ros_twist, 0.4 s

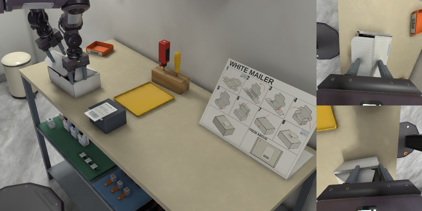R 459 -62 92, 2 5 -100, -100 8 -1, 56. L 450 83 161, 28 0 -96, 96 0 28, 53. Base. Camera -199 -1274 886, 57 59 -58, 72 -69 1

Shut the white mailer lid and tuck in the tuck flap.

right_twist: {linear: {x: 0.000, y: 0.000, z: 0.000}, angular: {x: 0.00, y: 0.00, z: 0.00}}
right_gripper: {position: 0.056}
left_twist: {linear: {x: 0.037, y: -0.001, z: -0.041}, angular: {x: -0.01, y: -0.07, z: 0.00}}
left_gripper: {position: 0.053}
cmd_vel: {linear: {x: 0.000, y: 0.000}, angular: {z: 0.000}}
